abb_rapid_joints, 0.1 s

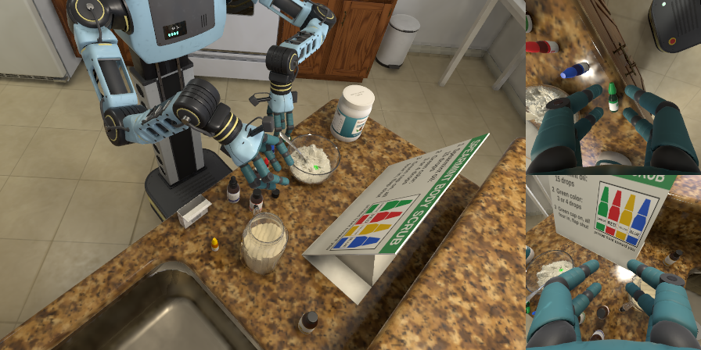R joints 49 13 -15 90 40 -85 79, 656 -120 1135, 62 45 -64, 59 -81 0, 36, tips 19 -26 131, 19 26 131, -19 26 131, -19 -26 131. L joints 61 39 -71 116 60 -91 44, 445 95 959, 20 -8 -98, -88 43 -22, 29, tips 18 23 131, 19 -22 131, -19 -22 131, -19 22 131. Torso joints 752. Base. Camera 927 -445 1681, -42 43 -80, 64 76 7
T_ROB_R: MoveAbsJ [49.0,12.7,-14.9,90.4,39.5,-85.3,78.8], vmax, fine, tool0;
T_ROB_R: g_MoveTo 36.1;
T_ROB_R: Set_thumb [18.6,-26.2,131.0];
T_ROB_R: Set_index [18.6,26.1,130.8];
T_ROB_R: Set_middle [-18.6,25.5,130.5];
T_ROB_R: Set_ring [-18.6,-25.7,130.7];
T_ROB_L: MoveAbsJ [60.6,39.3,-70.6,115.9,59.8,-91.2,44.0], vmax, fine, tool0;
T_ROB_L: g_MoveTo 29.1;
T_ROB_L: Set_thumb [18.5,22.9,131.1];
T_ROB_L: Set_index [18.6,-22.3,131.1];
T_ROB_L: Set_middle [-18.6,-22.2,131.3];
T_ROB_L: Set_ring [-18.6,22.3,130.7];
Set_torso [751.6];
Set_base [0.0,0.0,0.0];

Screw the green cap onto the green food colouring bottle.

T_ROB_R: g_MoveTo 36.2;
T_ROB_R: Set_thumb [18.6,-26.4,130.9];
T_ROB_R: Set_index [18.6,26.5,130.7];
T_ROB_R: Set_middle [-18.6,25.4,130.5];
T_ROB_R: Set_ring [-18.6,-25.5,130.7];
T_ROB_L: MoveAbsJ [58.6,39.0,-72.1,113.9,56.9,-88.2,43.6], vmax, fine, tool0;
T_ROB_L: g_MoveTo 29.2;
T_ROB_L: Set_index [18.6,-22.2,131.1];
T_ROB_L: Set_middle [-18.6,-22.5,131.4];
T_ROB_L: Set_ring [-18.6,22.6,130.8];
